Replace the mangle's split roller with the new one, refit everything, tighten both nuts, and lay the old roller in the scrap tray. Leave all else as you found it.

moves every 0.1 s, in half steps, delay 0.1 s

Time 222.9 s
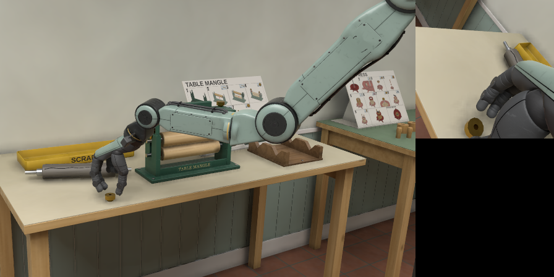C516 R436630569500600500411500546040t520527649i531585650m508586649r486549579e545566529

R500522500i500495500
R500512500t500505500i500495500m500496501
Rt500504500i500495500m500496501
Rt500504500i500495500m500495500
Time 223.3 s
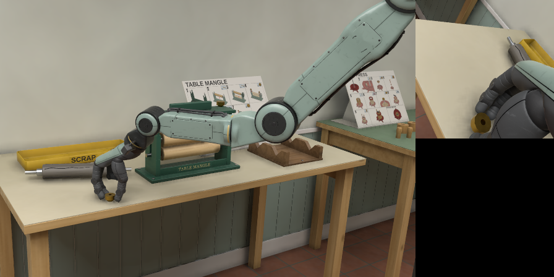C516 R436635569500600500411500546029t520532649i531580650m508582650r486549579e545565529

Rt500504500i500494500m500494500
Rt500499500i500499500m500494500
Rt500499500m500495500
Rm500494500
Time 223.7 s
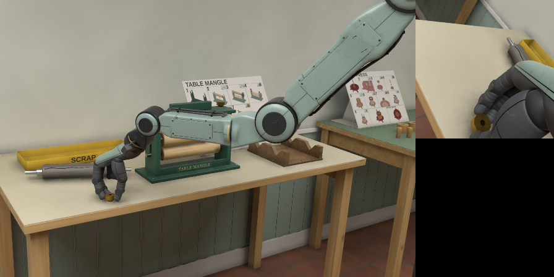C516 R436634569500600500411500546024t519533649i531577651m508575650r486549579e545566529

Rt500506499i499496499m500498499
Rt501513497i499493498m500497498r500500497
Rt501514497
R500498500t501515496i499492498m500495497r500500496
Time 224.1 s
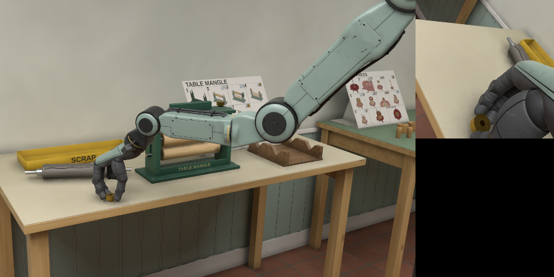C516 R436634568500600500411500546021t519534649i531575650m508573650r486549578e545566529

R500490500r500500497
R500476500r500500497
R500458500r500500497
R504442504500498500500r500501497
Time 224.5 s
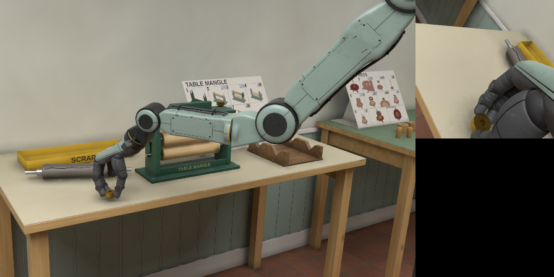C516 R436631569500600500411500546020t519536648i531576650m508574649r486549574e546566529

R513428524500488500500t502515496i499491497m499494498r500501497
R526418545500476500500t502517495i499490497m499493497r500501497
R535418561499468499500t502519495i498489497m499492497r500501497
R540424568499466499500r500501497
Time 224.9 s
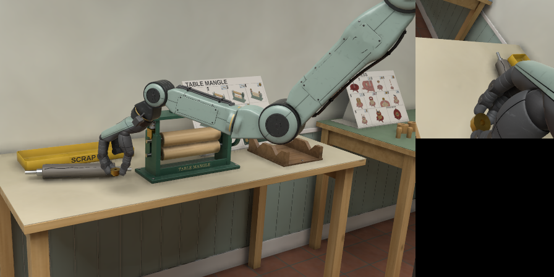C516 R440615575499600500406499535020t519536648i531575650m508573649r486550570e548567532

R540428571499464499500r500501498
R541428573499464499500r500501499
R541426573500464500500
R543428571499464499500
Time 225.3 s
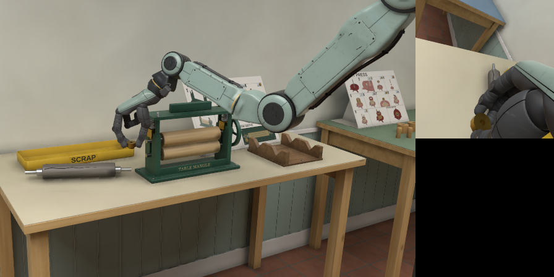C516 R449598590499600500400499508019t519536649i531576650m508573649r486551568e549563544

R543426571499462499500
R541426573499462499500
R541428573499464499500
R541430570500466500500
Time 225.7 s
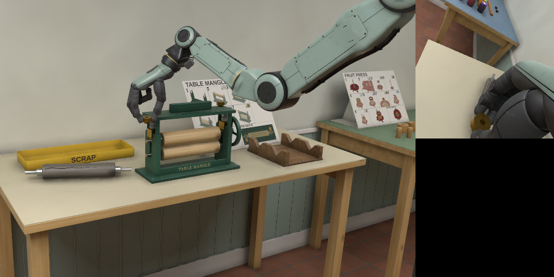C516 R458583606499600500402499479019t519536649i531576650m508573649r486551568e548553559

R534452554500472500500
R522476538499482499500
R510492518499492499500
hold
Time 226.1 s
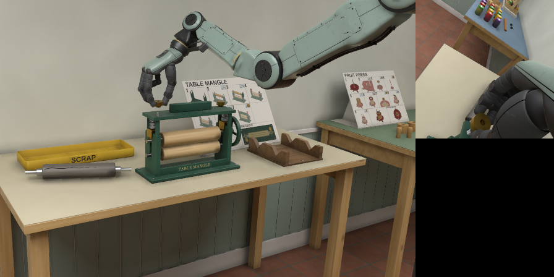C516 R465574616499600500408499462019t519536649i531576650m508573649r486551568e547541571

Ri498488496m500493497
hold
R500502500
R499514501497500497500
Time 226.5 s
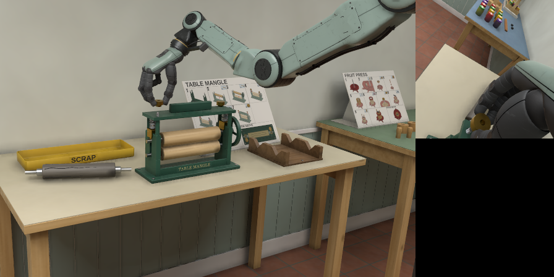C516 R465574616499600500408499462019t519536649i530576650m508573649r486551568e547540572

R496526502493498496500
R496524502
R499514501
R501510499
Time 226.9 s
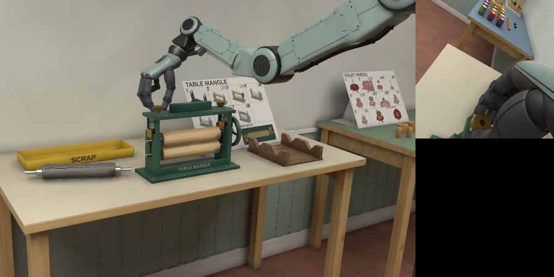C516 R464579617501600496408500461019t519536649i530576650m508573649r486551568e546538573

R501510499
R500508500
hold
hold
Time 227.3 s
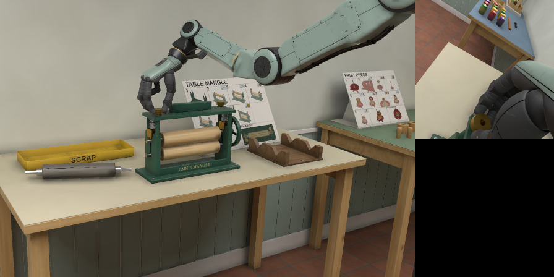C516 R464581617501600496408500461019t519536649i530575650m508573649r486551568e546538573

hold
hold
hold
R500502500
R500506500500504500500i499488496m500494498
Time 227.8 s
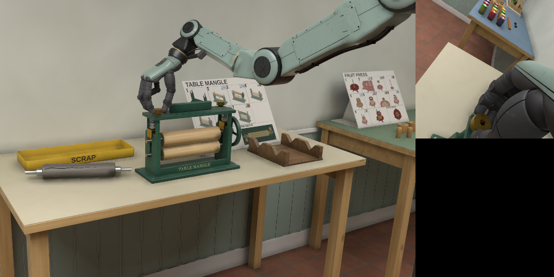C516 R464581617501600496408500461019t519536649i530575650m508573649r486551568e546538573

R500504500500516500500
R501502501500528500500
R501502501500534500500
R500504500500536500500t502514496i498491497m500495498
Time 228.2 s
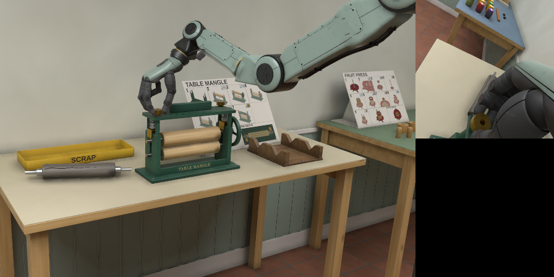C516 R464581617501600496403500475019t519536649i531575650m508574650r486551568e548543570

R500504500500538500500t501505499i499497499m500498499
R501502501500536500500t500499500i500501500m500501500
R500502500500528500500
R500504500500520500500t500499500i500501500m500501500
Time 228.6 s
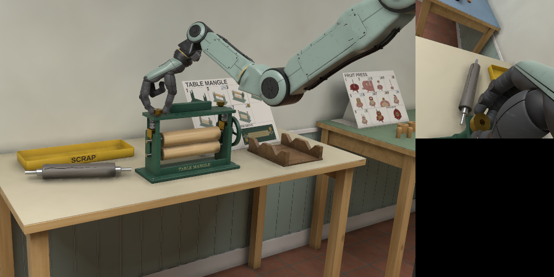C516 R464581617499600496400499502022t519535649i532577650m508575650r486551568e551551565

R500502500500510500500m500501500
Rt500498500i500503500m500503500
R491504497504500498500t501494500i500507500m500507500r500499503
R481506493508500497500t501490500i499508500m500510500r500498507
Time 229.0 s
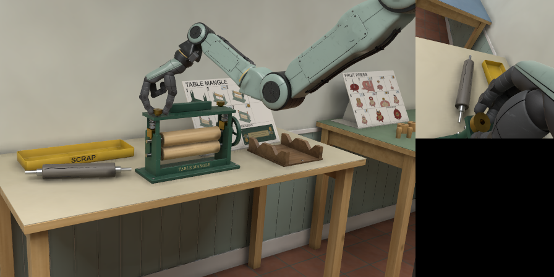C516 R464581617499600496400499509026t518533649i532578650m508577650r486551568e552553563

R470504477507498498500r500497508
R460500464503494500500t502496499m500504500r500498508
R450500480500494500500
R446500507501494501500t503507499r500500503
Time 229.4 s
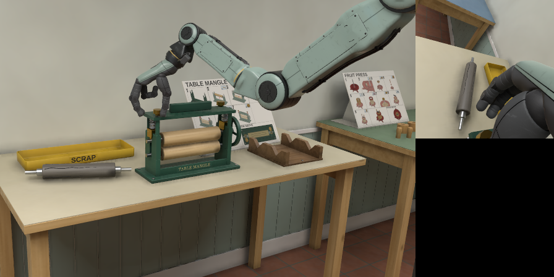C516 R458582612500600500400500506050t519517649i531586650m508586650r486548577e548553560

R464498538501494501500t500510499r500500502
R493500551500492500500t497509500
R528498546501492501500t493505500
R553500526500494503500t492499500
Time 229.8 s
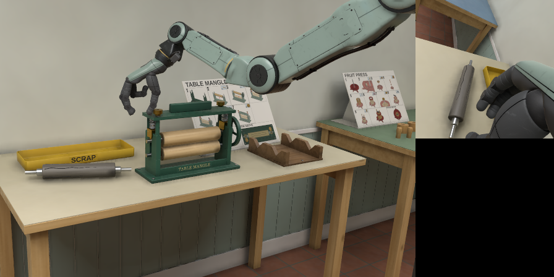C516 R452582619501600500400501501035t524532648i531586650m508586650r486548580e543543565

R556502493499494501500t494494501
R543502464500492500500t499490502
R510502446500492500500t502491502
R476502447499494499500t506495501
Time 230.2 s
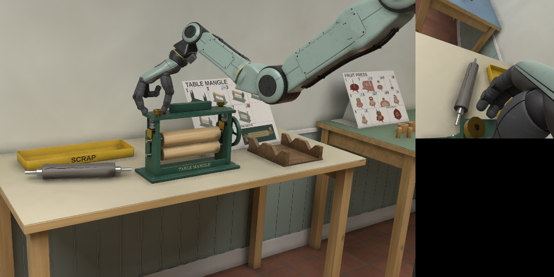C516 R462582617500600501400500497040t513526648i531586650m508586650r486548580e549549565

R451502470499494499500t508500501
R441500499500492500500t507507500
R457500528500492500500t501512499
R487500551500494500500t497511499
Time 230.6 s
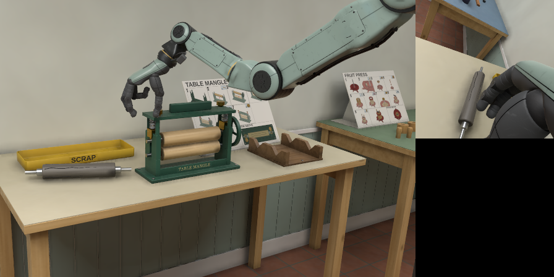C516 R452582612501600500400501492047t526520650i531586650m508586650r486548580e544547563

R525498552500494503500t493507499
R552498533500492503500t492500500
R559502502501492501500t494493501
R549504469500494500500t498488502
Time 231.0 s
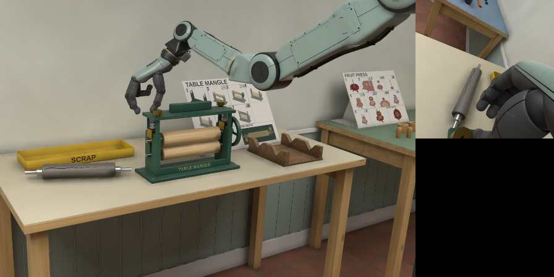C516 R457582620500600500401500487030t517537647i531586650m508586650r486548580e544541568

R516504446499494499500t502489501
R483502442499492499500t506493501
R455500466499492499500t507499500
R442500491500494500500t506506500
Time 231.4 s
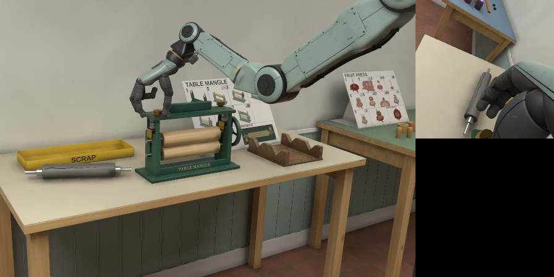C516 R459582611500600500402500482050t517517649i531586650m508586650r486548580e548549564

R454500525499494501500t501511499
R478498549499492501500t497511499
R517498555501492501500t492507499
R548500540501494501500t492500500
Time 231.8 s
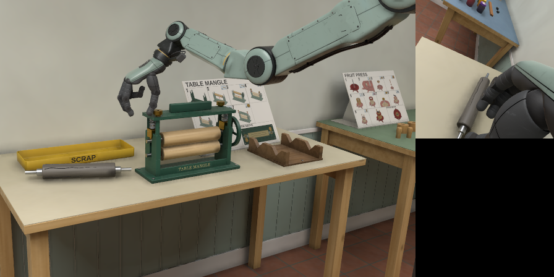C516 R451582615501600500403501477036t525531648i531586650m508586650r486548580e541538568

R558502506501494501500t493494501
R553502473500492500500t498490502
R523502450500492500500t502491502
R489502442499494499500t506495501
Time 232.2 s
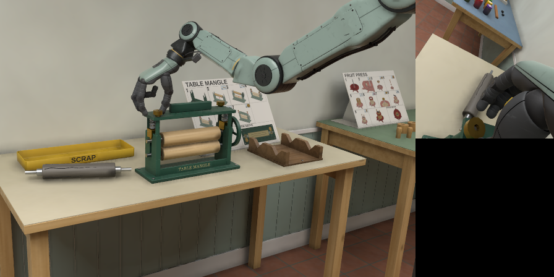C516 R462582616500600501404500473040t512527648i531586650m508586650r486548580e547543569

R461502460499494499500t508500501
R444502486499492501500t507506500
R451500517499492501500t502511499
R470498540500494500500t497511499
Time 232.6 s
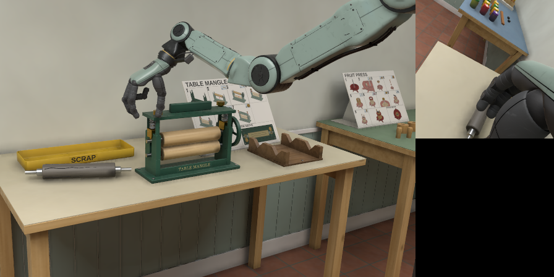C516 R454582609500600500405500468048t527519650i531586650m508586650r486548580e543543566

R503496552501494501500t491510499
R532496553503492503500t484510499
R554504524500492503500t487498500
R562504493499492501500t492490501
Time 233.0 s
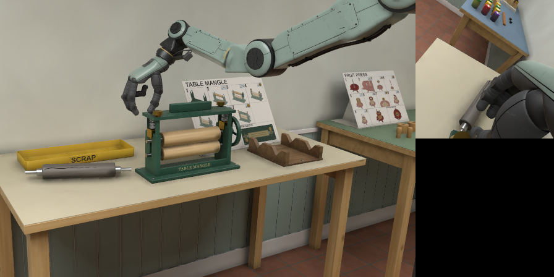C516 R455581618500600501407500464027t520539646i531586650m508586650r486548580e541533572

R543504481t497486502
R517502483t505488502
Rt506492502
Rt505498501
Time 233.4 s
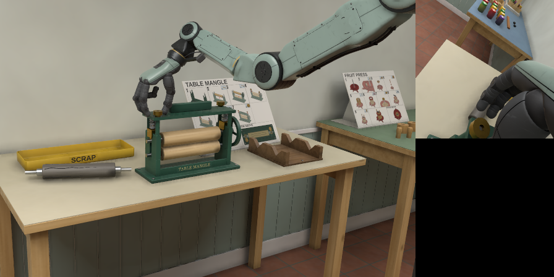C516 R463582615499600500408500461041t515525648i531586650m508586650r486548580e546541570

R500500503t504501500
Rt502504500
hold
R500496500
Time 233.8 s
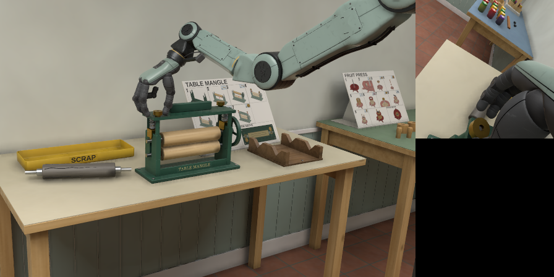C516 R462582615500600500408500461041t519525649i531586650m508586650r486548580e546541570

hold
Rt501501500
hold
hold
R509502503i500496500m500497500
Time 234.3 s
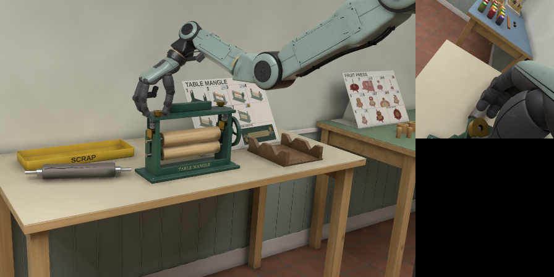C516 R462582616500600500408500461041t519526649i531586650m508586650r486548580e546541570

R517502505i500494500m500495500
R514502505i500494500m500495500
Ri500494500m500495500
Ri500494500m500495500
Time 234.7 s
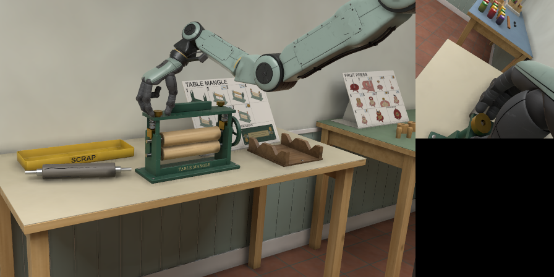C516 R465582616499600500408500461036t520526649i531580650m508581650r486548580e548542570

Ri500499500m500495500
Rm500495500
Ri500501499m500495500
Rt500510498i499493498m500496498r500500499
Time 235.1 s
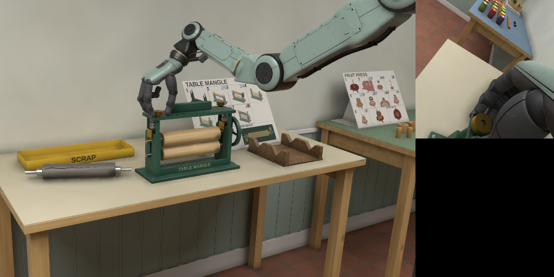C516 R465582616500600500408500461032t520527649i531579651m508576650r486548580e548542571

R501500501500504500500t502523494i499486496m499491495r500500497
R503500500501524499500t503534489i498480494m499485492r500500496
R504500501501546499500t503531489i497480494m499484493
R503498500500554500500i496480493m499484493r500500496
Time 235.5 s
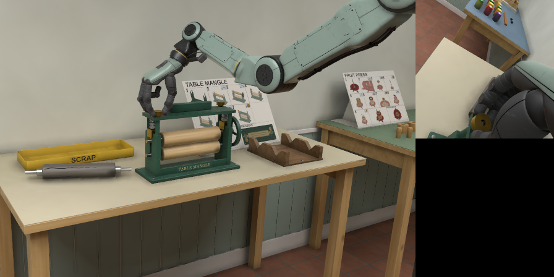C516 R464582616500600500405500469020t519536647i531575649m508574649r486548577e548545569

R503500500500556500500t504530489
R503500500500556500500i497479493r500500497
R503500500500556500500r500501497
R503500500501556499500
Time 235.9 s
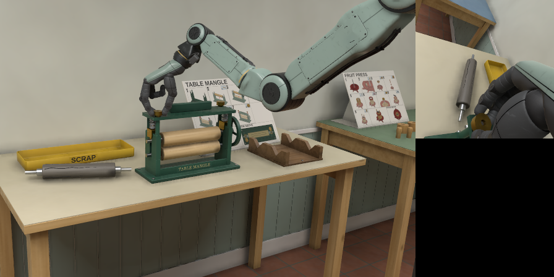C516 R465582616500600500401500511019t519537647i531576650m507573649r486548573e552555561

R503500500503556500500t505530488r500501497
R503500500503556500500
R503500500501556499500i496480492r500501497
R501500499501556499500
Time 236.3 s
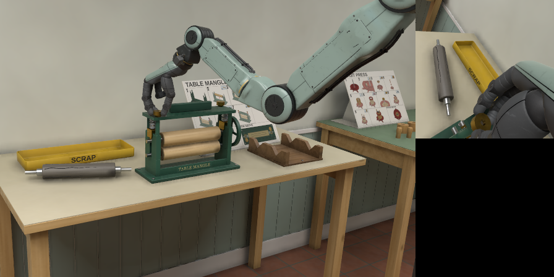C516 R465582616499600500414500551018t520537647i532575650m507573649r486549570e552560553

R501500499501556499500
R500500500500556500500m500486494r500502499
R500500500500556500500
R500500500501556499500
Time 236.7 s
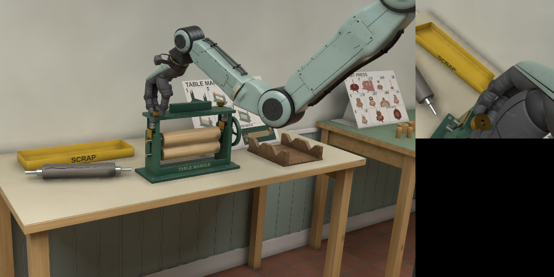C516 R465582616499600500444500583018t520536647i532575650m507573649r486551568e549561548

R500500500501556499500
R500500500500556497500t505528489i496481493m499487494
R500500500500554497500t505521493i496485495m499490496
R500500500500554500500i496486495m499490496
